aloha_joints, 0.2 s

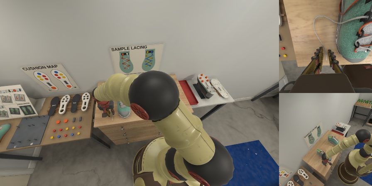R joints -43 1 43 93 -2 41 45, 410 350 986, 4 0 -100, -1 -100 0, 18. Torso joints 250. Camera 45 191 1731, 57 -10 -82, -16 -99 1
[-0.752, 0.012, 0.748, 1.625, -0.040, 0.721, 0.790, 0.14, 0.250]

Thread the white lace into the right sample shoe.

[-0.733, 0.037, 0.738, 1.604, 0.000, 0.755, 0.741, 0.14, 0.250]
